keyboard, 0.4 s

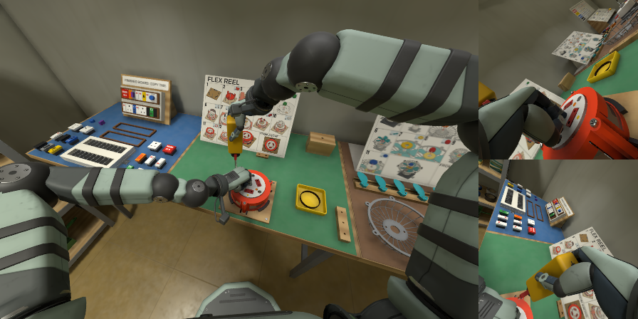R -12 274 366, -17 98 -6, -48 -3 88, 29, tips 33 22 102, 13 65 105, 2 60 104, -11 58 101. L 33 448 312, 40 86 32, -68 51 -53, 0, tips 18 -37 68, 14 -43 105, 5 -36 62, -9 -34 56. Base. Camera 521, 0 72 69, 100 0 0

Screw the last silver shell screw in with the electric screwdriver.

R> d17 r20 w8 e1 x12 thumb -4 1 0 index 1 -1 0 ring 0 -3 -1
